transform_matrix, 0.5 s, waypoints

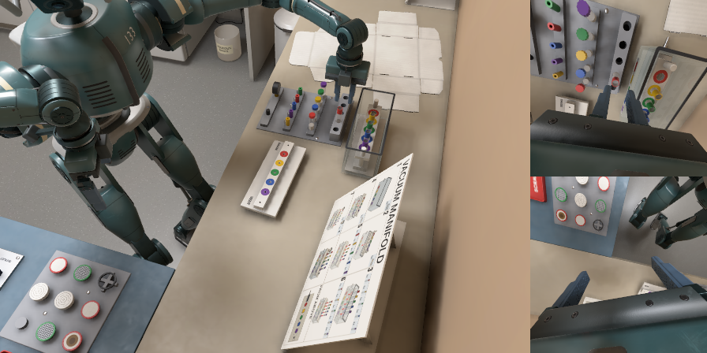R 300 -208 308, 0 -1 -100, -74 68 0, 110. L 470 455 136, 0 0 -100, 94 35 0, 27. Base. Camera 908 -399 992, -41 46 -79, 78 62 -4
right matrix: -0.677 -0.736 -0.001 0.300 -0.736 0.677 -0.008 -0.208 0.007 -0.005 -1.000 0.308; gripper: 0.110
left matrix: -0.347 0.938 0.004 0.470 0.938 0.347 0.001 0.455 0.000 0.004 -1.000 0.136; gripper: 0.027
base: 0.000 0.000 0.000

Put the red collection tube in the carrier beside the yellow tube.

right matrix: -0.677 -0.736 -0.001 0.300 -0.736 0.677 -0.009 -0.208 0.007 -0.005 -1.000 0.308
left matrix: -0.347 0.938 -0.001 0.462 0.938 0.347 -0.004 0.452 -0.004 -0.003 -1.000 0.121
